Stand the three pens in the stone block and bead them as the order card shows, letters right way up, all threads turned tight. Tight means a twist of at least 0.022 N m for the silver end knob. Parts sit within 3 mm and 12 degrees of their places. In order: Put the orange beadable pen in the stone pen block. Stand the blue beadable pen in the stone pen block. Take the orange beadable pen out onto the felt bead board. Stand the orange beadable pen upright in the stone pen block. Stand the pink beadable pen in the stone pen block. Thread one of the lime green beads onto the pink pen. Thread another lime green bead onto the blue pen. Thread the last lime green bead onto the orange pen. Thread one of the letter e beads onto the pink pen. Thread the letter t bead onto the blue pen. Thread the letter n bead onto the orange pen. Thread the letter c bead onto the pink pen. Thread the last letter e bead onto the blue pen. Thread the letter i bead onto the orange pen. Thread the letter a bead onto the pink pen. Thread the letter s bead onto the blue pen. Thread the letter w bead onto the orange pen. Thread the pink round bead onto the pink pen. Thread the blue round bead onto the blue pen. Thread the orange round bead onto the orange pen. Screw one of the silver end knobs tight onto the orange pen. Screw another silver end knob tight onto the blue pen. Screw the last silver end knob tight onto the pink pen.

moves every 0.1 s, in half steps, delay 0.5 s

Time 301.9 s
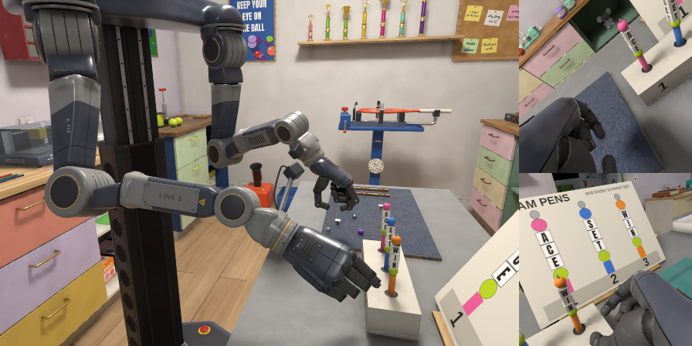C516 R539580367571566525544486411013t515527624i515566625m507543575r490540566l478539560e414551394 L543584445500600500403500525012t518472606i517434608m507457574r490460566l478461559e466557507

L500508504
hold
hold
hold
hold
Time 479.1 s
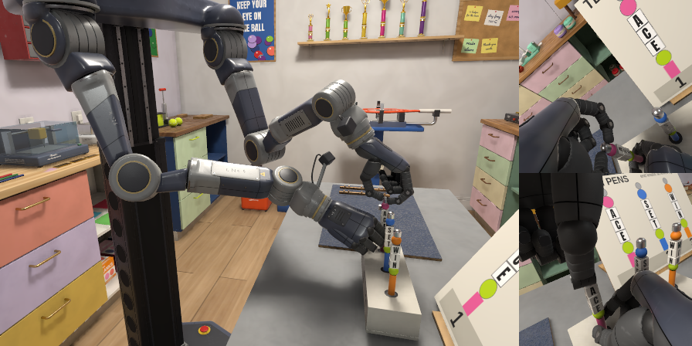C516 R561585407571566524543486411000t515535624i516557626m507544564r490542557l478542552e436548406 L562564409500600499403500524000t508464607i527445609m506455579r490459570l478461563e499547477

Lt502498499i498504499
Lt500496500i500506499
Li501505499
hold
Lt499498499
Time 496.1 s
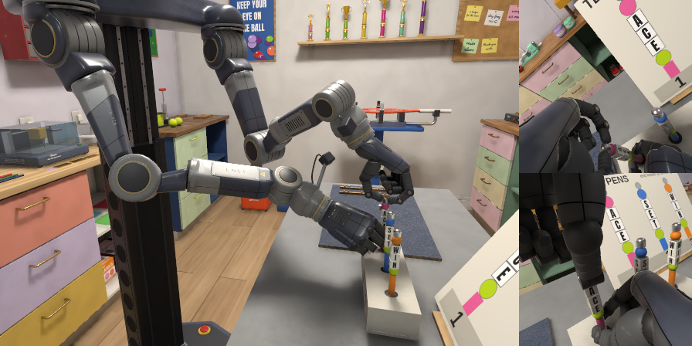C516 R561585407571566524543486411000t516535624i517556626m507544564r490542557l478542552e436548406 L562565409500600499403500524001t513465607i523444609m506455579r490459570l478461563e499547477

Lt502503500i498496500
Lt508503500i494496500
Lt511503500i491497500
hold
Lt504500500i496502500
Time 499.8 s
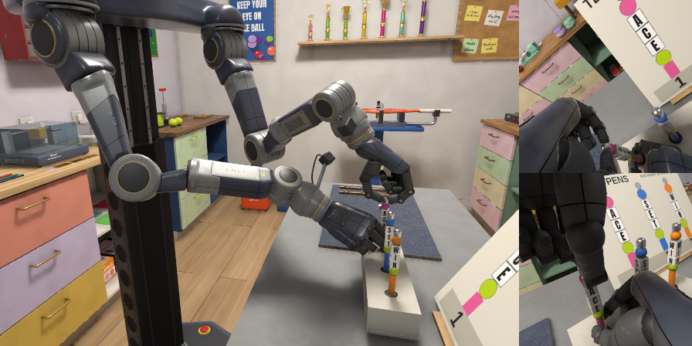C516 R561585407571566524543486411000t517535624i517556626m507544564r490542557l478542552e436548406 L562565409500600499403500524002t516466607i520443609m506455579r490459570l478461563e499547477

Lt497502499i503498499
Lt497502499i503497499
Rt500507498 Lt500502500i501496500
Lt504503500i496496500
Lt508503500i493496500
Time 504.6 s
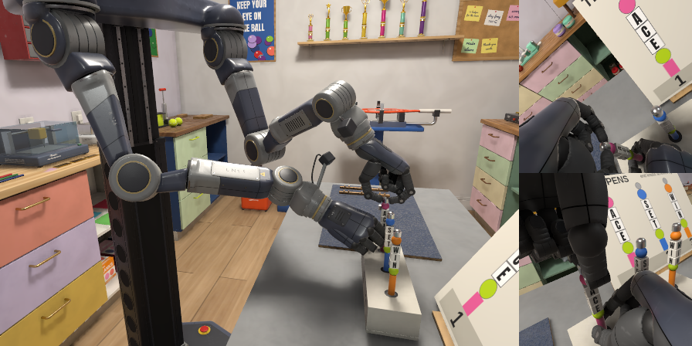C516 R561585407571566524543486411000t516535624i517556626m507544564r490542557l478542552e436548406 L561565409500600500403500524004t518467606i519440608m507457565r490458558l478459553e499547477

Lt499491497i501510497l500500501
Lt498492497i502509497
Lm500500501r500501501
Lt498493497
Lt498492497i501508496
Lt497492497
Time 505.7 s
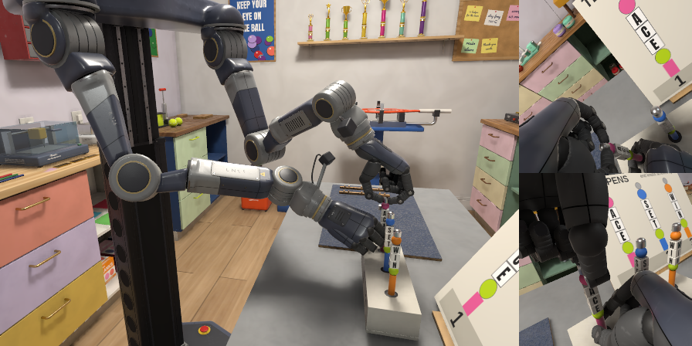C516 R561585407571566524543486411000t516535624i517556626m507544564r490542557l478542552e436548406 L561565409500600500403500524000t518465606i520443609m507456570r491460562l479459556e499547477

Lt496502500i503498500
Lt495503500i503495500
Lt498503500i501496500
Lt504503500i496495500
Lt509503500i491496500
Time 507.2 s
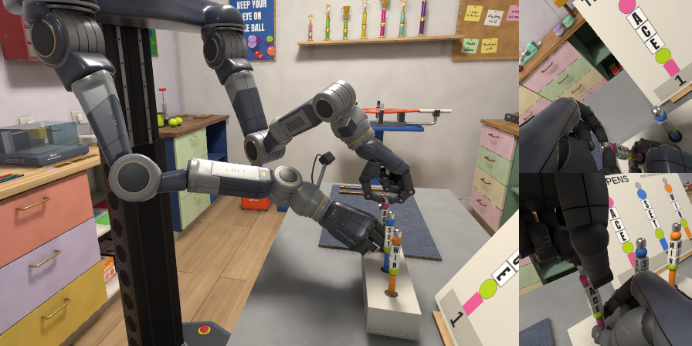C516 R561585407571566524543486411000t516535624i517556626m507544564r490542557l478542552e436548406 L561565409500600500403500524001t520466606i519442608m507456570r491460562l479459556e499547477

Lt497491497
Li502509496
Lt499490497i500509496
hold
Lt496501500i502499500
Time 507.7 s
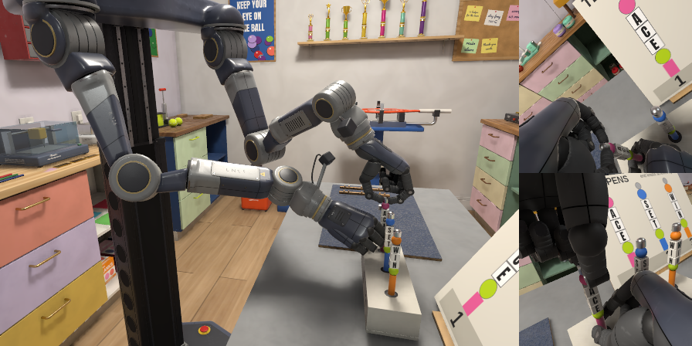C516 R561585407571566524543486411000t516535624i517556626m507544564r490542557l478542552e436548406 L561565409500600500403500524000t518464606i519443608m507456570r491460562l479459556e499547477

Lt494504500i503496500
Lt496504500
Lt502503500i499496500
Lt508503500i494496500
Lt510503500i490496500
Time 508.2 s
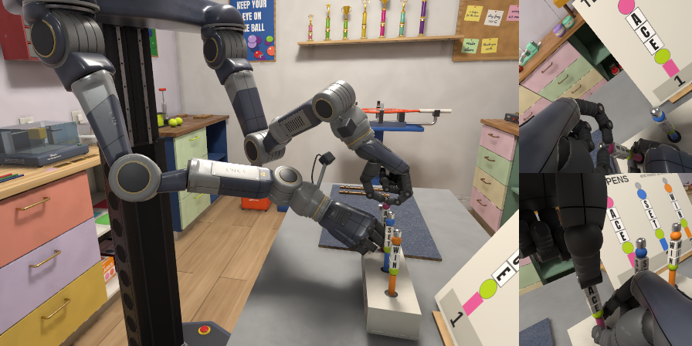C516 R561585407571566524543486411000t516535624i517556626m507544564r490542557l478542552e436548406 L561565409500600500403500524000t513461606i525446608m507456570r491460562l479459556e499547477

Lt509501499i493499500
Lt505498499i497503499
Lt501494498i500508498
Lt499491497i501510497
Lt498492498i502509497
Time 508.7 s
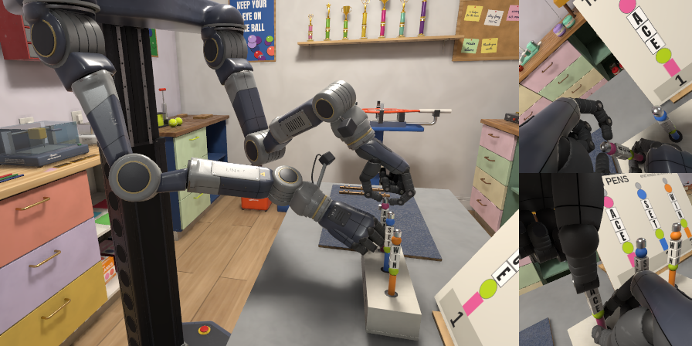C516 R561585407571566524543486411000t516535624i517556626m507544564r490542557l478542552e436548406 L562565409500600500403500524003t512466607i525440608m507456570r491460562l479459556e499547477

hold
Lt498493497
hold
Lt498493496
Lt498492496
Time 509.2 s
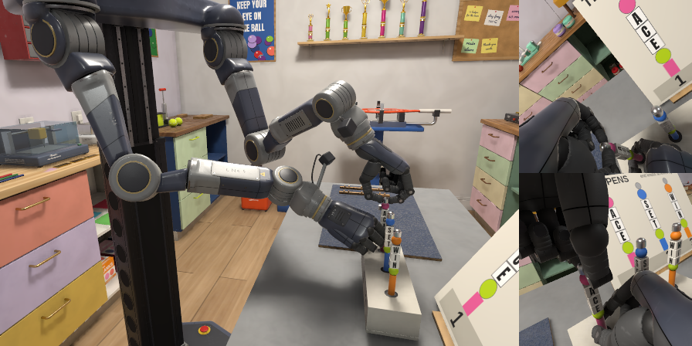C516 R561585407571566524543486411000t516535624i517556626m507544564r490542557l478542552e436548406 L561565409500600500403500524001t520465606i518443608m507456570r491460562l479459556e499547477

Li502508496
Lt498492497
hold
Lt497501500i501500499
Lt497502500i501497499
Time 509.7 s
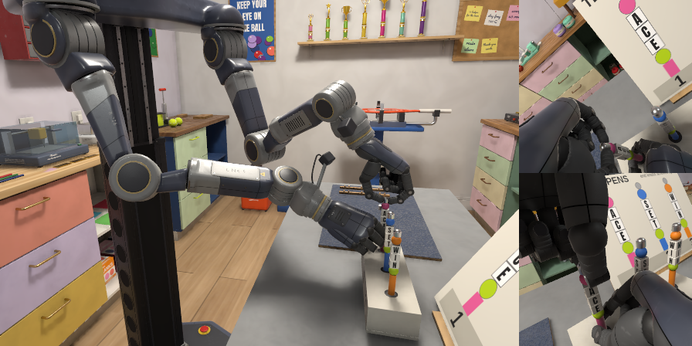C516 R561585407571566524543486411000t516535624i517556626m507544564r490542557l478542552e436548406 L561565409500600500403500524000t518465606i519443609m507456570r491460562l479459556e499547477

Lt498503500i502496500
Lt500502500i500497500
Lt504502500i497498500
Lt506501500i494499500
Lt506501500
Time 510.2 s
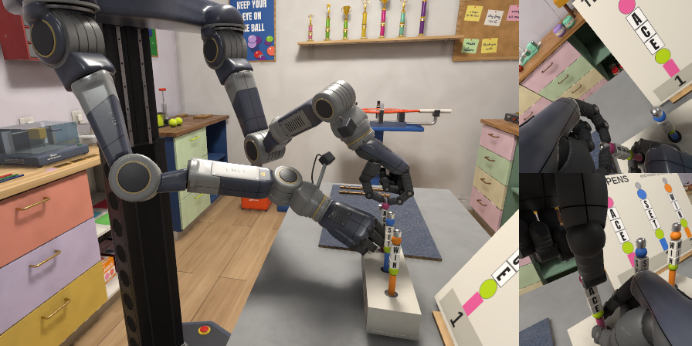C516 R561585407571566524543486411000t516535624i517556626m507544564r490542557l478542552e436548406 L561565409500600500403500524000t515464606i522443609m507456570r491460562l479459556e499547477

Lt503499499i498502499
Lt501495498i501506498
Lt500491497i502510497
Lt498491498i501509497
Li501508497
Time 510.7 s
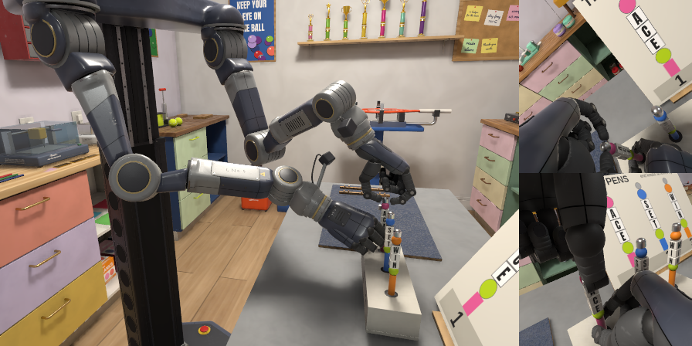C516 R561585407571566524543486411000t516535624i517556626m507544564r490542557l478542552e436548406 L562565409500600500403500524006t517468606i520439608m507456570r491460562l479459556e499547477

hold
hold
hold
Lt499493497
hold
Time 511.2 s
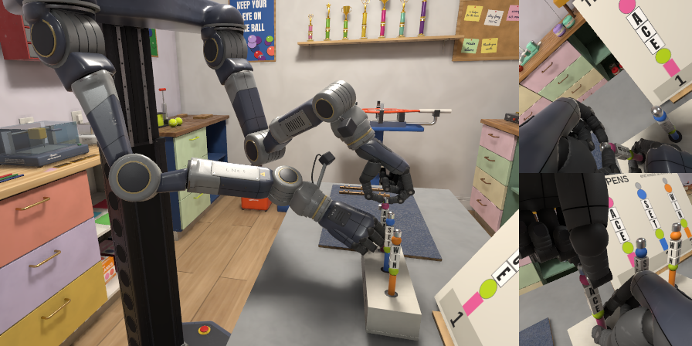C516 R561585407571566524543486411000t516535624i517556626m507544564r490542557l478542552e436548406 L561565409500600500403500524001t520465606i519443608m507456570r491460562l479459556e499547477

Rt502507498
hold
Lt499501500i501501500
Lt499502499i501498499
Lt499503499i501496499
hold
Lt501501500i499498500
Lt502501500i498499500
Lt503501500
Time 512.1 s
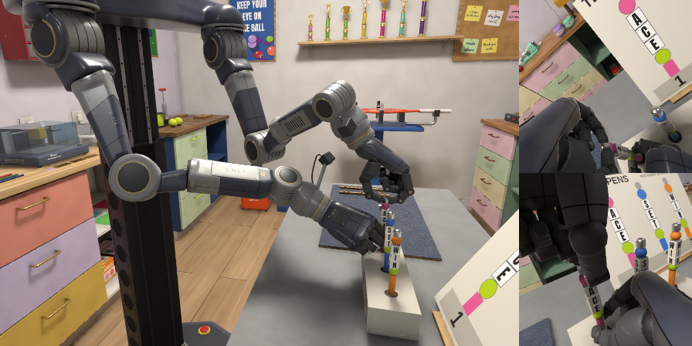C516 R561585407571566524543486411000t517535624i517556626m507544564r490542557l478542552e436548406 L561565409500600500403500524001t518465607i519442609m507456570r491460562l479459556e499547477

Lt502499500i499501500
Lt501497500i501505500
Lt500493498i502509498
Lt500491497i502510497
Lt498492498i501508497
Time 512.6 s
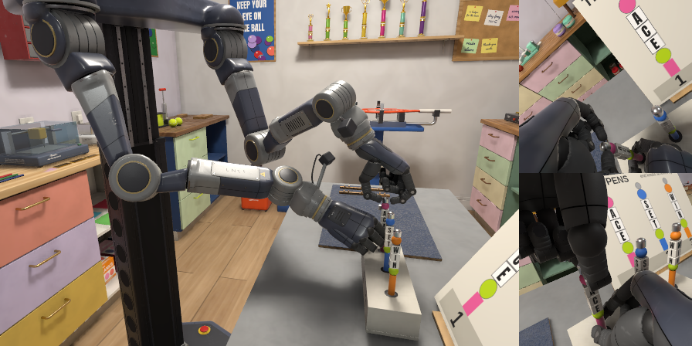C516 R561585407571566524543486411000t517535624i517556626m507544564r490542557l478542552e436548406 L562565409500600500403500524006t519468606i519438608m507456570r491460562l479459556e499547477

hold
L497498501t498493497
hold
hold
Li501508496
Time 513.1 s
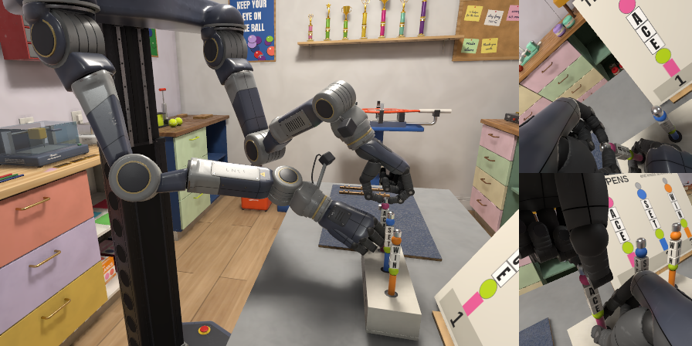C516 R561585407571566524543486411000t517535624i517556626m507544564r490542557l478542552e436548406 L561565409500600500403500524001t520465606i519443608m507456570r491460562l479459556e499547477

hold
hold
Rt500507498 Li502508496
Lt500501500i501499500
Lt500503499i500496499
hold
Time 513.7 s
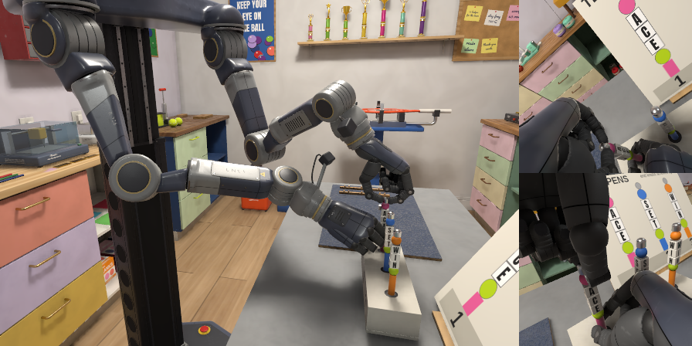C516 R561585407571566524543486411000t517535624i517556626m507544564r490542557l478542552e436548406 L561565409500600500403500524000t519465606i518443609m507456570r491460562l479459556e499547477

Lt500502500i499497500
Lt501501500
L497498501t502501500
hold
Lt501498500i500503499
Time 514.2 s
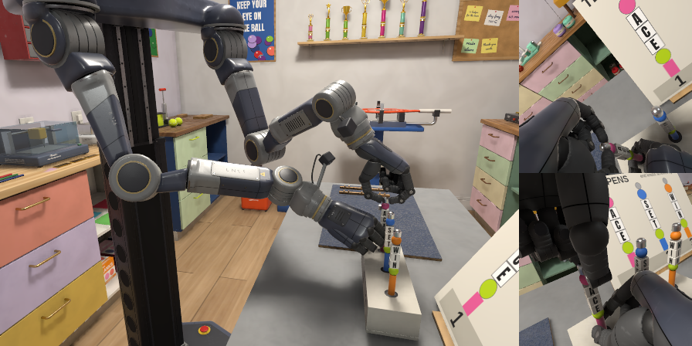C516 R561585407571566524543486411000t516535624i517556626m507544564r490542557l478542552e436548406 L561565409500600500403500524004t519467606i519440608m507456570r491460562l479459556e499547477

Lt500494499i501508498
Lt499491498i501511497
Lt498492498i502509497
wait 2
Li501508496
hold
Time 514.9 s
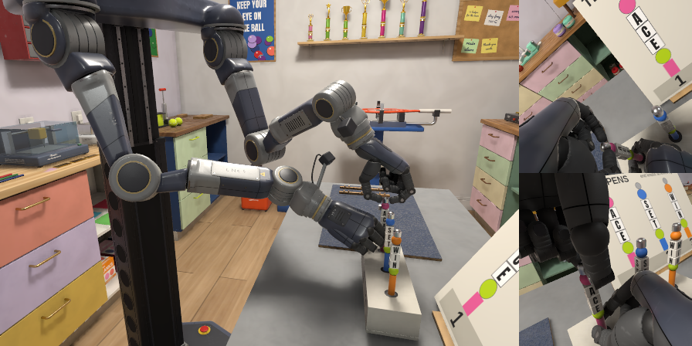C516 R561585407571566524543486411000t516535624i517556626m507544564r490542557l478542552e436548406 L561565409500600500403500524002t521466606i518441607m507456570r491460562l479459556e499547477

hold
hold
Lt499493496
hold
Lt500493496
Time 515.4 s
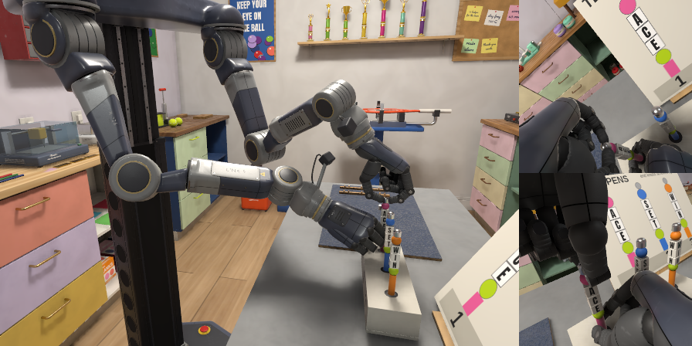C516 R561585407571566524543486411000t516535624i517556626m507544564r490542557l478542552e436548406 L561565409500600500403500524000t519465607i519442609m507456570r491460562l479459556e499547477

Lt500497498i500503498
Lt500501499i499498499
Lt500503500i499496500
hold
Li500498500
Lt499501500i501499500
hold
Li499500500
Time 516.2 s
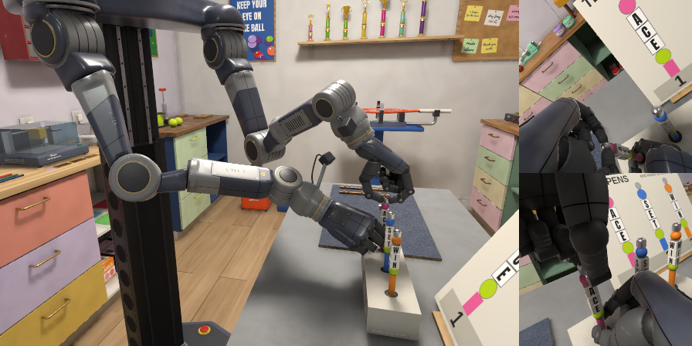C516 R561585407571566524543486411000t516535624i517556626m507544564r490542557l478542552e436548406 L561565409500600500403500524001t519465606i518442608m507456570r491460562l479459556e499547477

Lt499501500i499499499m500500504r500500502l500500501
Li499499500r499499503l500502503
Rt501506499i501492498 Li500499500m500500502r499500502
Rt500502499i500497499 Lm500500501r500500502
Rt500499500i500501500
Rt500498500i500502500 Ll501500501
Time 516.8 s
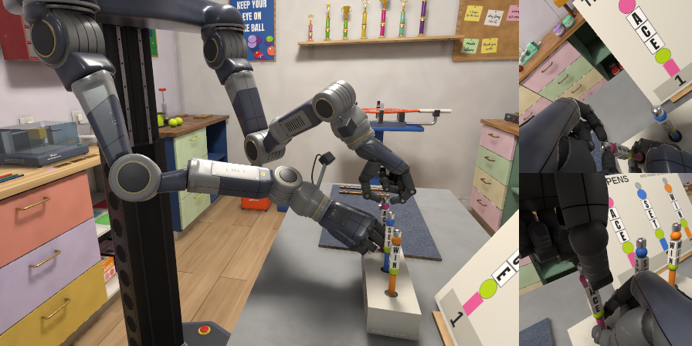C516 R561585407571566524543486411000t516535624i517556626m507544564r490542557l478542552e436548406 L561565409500600500403500524006t519468606i518438608m507456570r491460562l479459556e499547477

Rt500497500i500503500
Rt500496500i500504500
Rt500494500i499508499m500500502r500498502l500499501
Rt500496500m500499507r500499504l501497503
Ri499504500l500499503
Rt499499500m500500503r500500502l500499502
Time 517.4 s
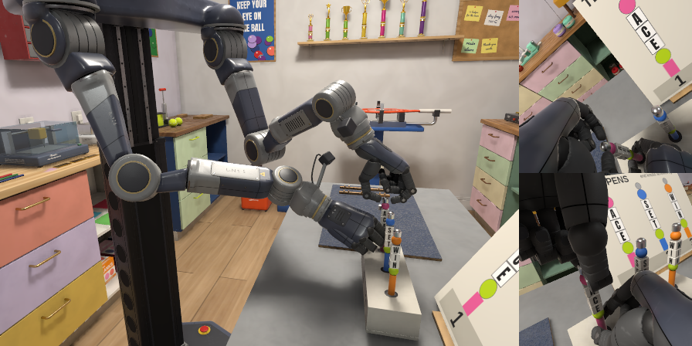C516 R561585407571566524543486411003t516534624i517558626m507544563r490542557l478542552e436548406 L561565409500600500403500524007t518469606i518437608m507457574r490459566l479461559e499547477

Rm500500502r500500502l500500502
Rm499500502r500500502
Rr500500502l501500502
Rm500500502r500500502
Rm500500502r500500502l500500502
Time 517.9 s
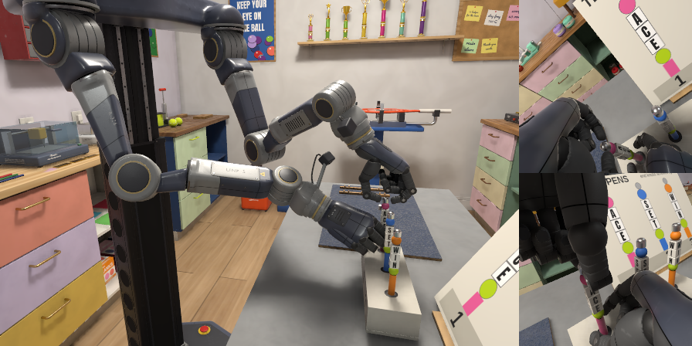C516 R561585407571566524543486411012t516528624i516566625m507543569r490541560l478540554e436548406 L561565409500600500403500524007t518469606i518437608m507457574r490459566l479461560e499547477

Rm500500502r500500502l500500502 Lt500503501i500498500
Rm500501502 L499500502
Rr500499501
L500500500
L500500500499500497500t500497500i500503500
Lt499494500i500505500
L497498501500500500500i501505500
Li501505500
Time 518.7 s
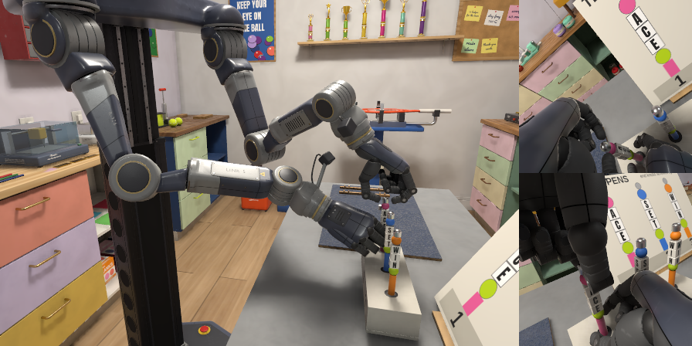C516 R561585407571566524543486411013t515527624i516567626m506543574r490541565l478539559e436548406 L561565409500600500403500524010t518471607i518435608m507457574r490459566l479461560e499547477

Li500505500
Lt501502499i500501499
Lt501500498i500502498m500500499r500500499l500499499
Lm500500497r500500497l500500497
Lt500497498i500503499
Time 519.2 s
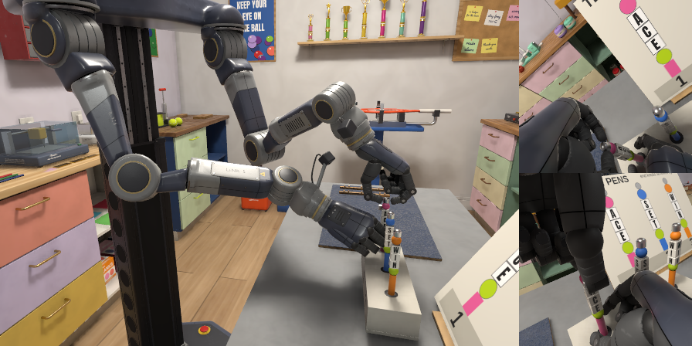C516 R561585407571566524543486411013t515527624i516567626m506544574r490540566l478539559e436548406 L562565409500600500403500524004t517467607i518439608m507457574r490459566l479461560e499547477

Lt500498499m500500497r500500497l500500497
Lm500500497r500500497
Lt500498499i501503499m500500497l501499498
Lm500500497r500499498
Lm500499498l500499499
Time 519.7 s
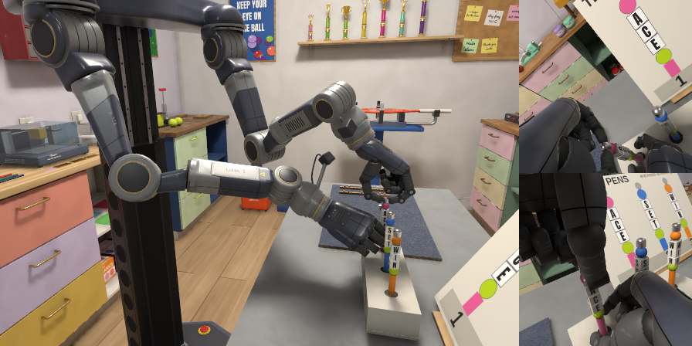C516 R561585407571566524543486411013t515527624i516567626m506544574r490540566l478539559e436548406 L562565409500600500403500524003t518467606i518442607m507457572r490459565l479461558e499547477

L498498499500498500500
L498498495500494500500
hold
L499500497
L498500499500498500500
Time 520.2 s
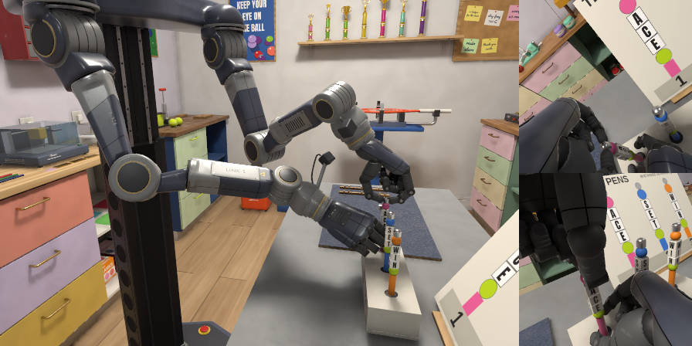C516 R561585407571566524543486411013t515527624i516567626m506544574r490540566l478539559e436548406 L562565409500600500403500524001t518466606i519442608m507457568r490459560l479460555e499547477

L497498501t500499500i500503499r499500499l500500499
Li500501500r500500499
Lt500501500i500499500r501500500l500500501
Lt500502500i500498500r500500501l500500501
Lt500503500i500497500
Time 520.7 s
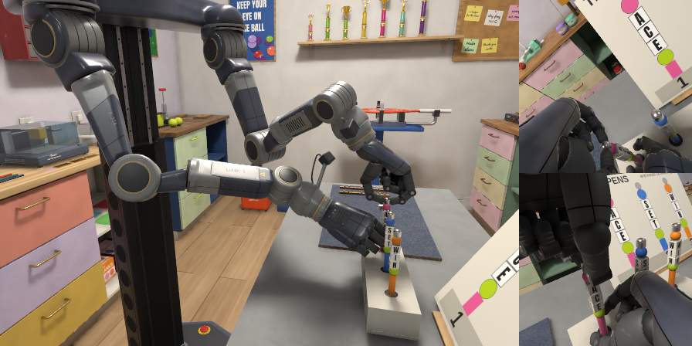C516 R561585407571566524543486411013t515527624i516567626m506544574r490540566l478539559e436548406 L562565408500600500402500521002t518466606i519442608m507456566r490459560l479460554e499547476

Lt500504500i500496500
Li499494500m500501503r500500502l500500501
Lt500502500m500501505r500501503l501501503
Lm500500506r500501504l501501504
Lr500501503l501501503
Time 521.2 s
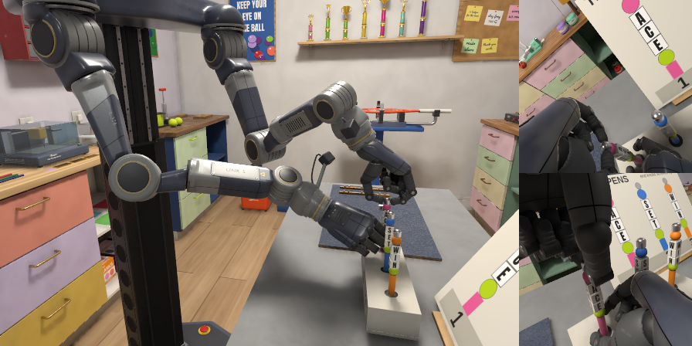C516 R561585407571566524543486411013t515527624i516567626m506544574r490540566l478539559e436548406 L562565408500600500402500520004t518468606i519441608m507456566r491459560l478460554e499547476

Lm499500503r500500502l500500502
Lr500500502l500500501
Lm500500501
hold
hold
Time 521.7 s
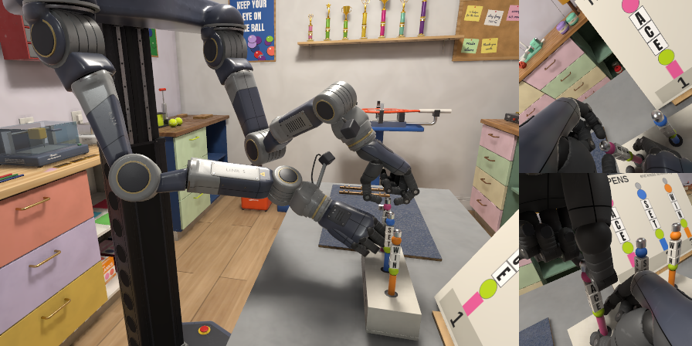C516 R561585407571566524543486411013t515527624i516567626m506544574r490540566l478539559e436548406 L562565408500600500402500520011t518471606i518434608m507456572r490460564l479461558e499547476

R484496496 L497486501
R467492490 L497472501
R448486482 L494456503
R433476472 L489442508
R426462461 L480432517
R425450454 L472428528
R431446455e441512510 L470434532
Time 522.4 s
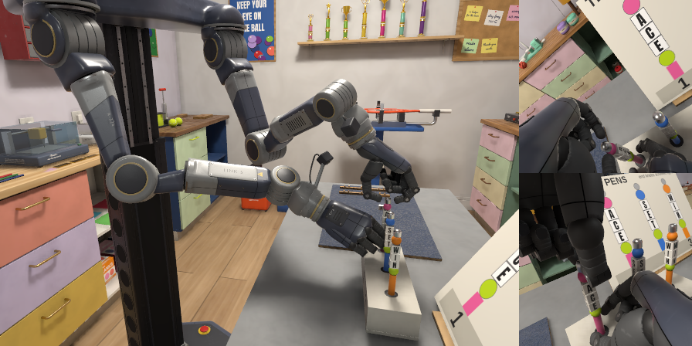C516 R559584407571566524543486411013t515527624i516567626m506544575r490540566l478539559e434548405 L562564408500600500402500520011t518471606i518434608m506456574r490460566l479461559e500546475

R443448459 L470446532
R453456464500498500500 L473458526
R463466472 L477466522
R474476482 L485476515
R483484489 L491484509
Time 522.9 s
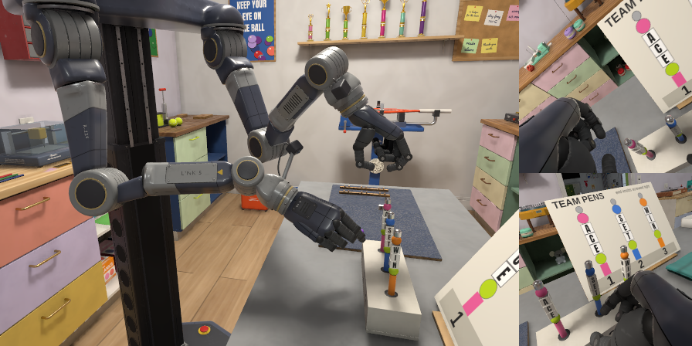C516 R540575397571566524543486411013t515527624i516567626m506544575r490540566l478539559e416555408 L557547413500600500402501520011t518471606i518434608m506456574r490460566l479461559e502544473

R491492495 L495490506
R495496497 L497494505
L498498504
hold
hold
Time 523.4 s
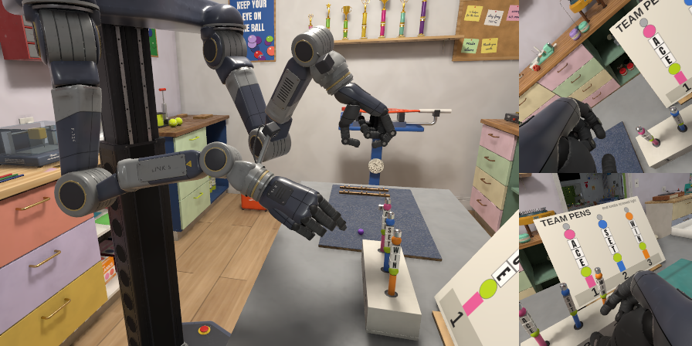C516 R530565389571566525544486411013t515527624i516567626m506544575r490540566l478539559e407556411 L552537418500600500402500520011t518471606i518434608m506456574r490460566l479461559e503543472

hold
hold
hold
hold
hold
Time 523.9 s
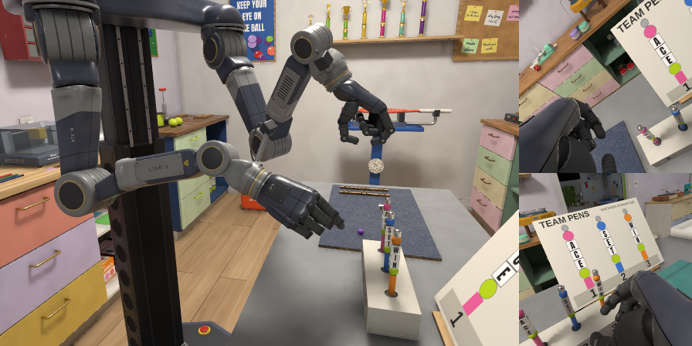C516 R529565388571566525544486411013t515527624i516567626m506544575r490540566l478539559e406556412 L551536419500600500402500520011t518471606i518434608m506456574r490460566l479461559e503543471

hold
hold
hold
hold
hold
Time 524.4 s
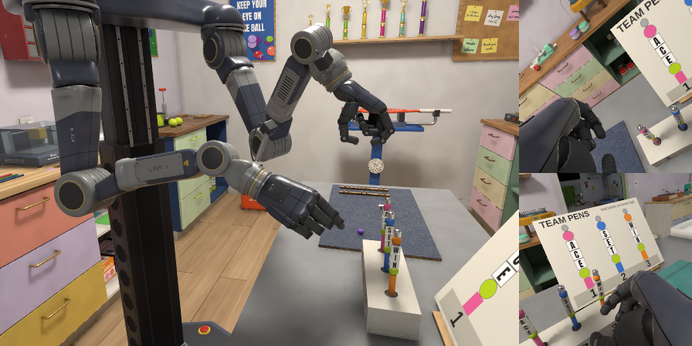C516 R529565388571566525544486411013t515527624i516567626m506544575r490540566l478539559e406556412 L551537419500600500402500520011t518471606i518434608m506456574r490460566l479461559e503543471

done
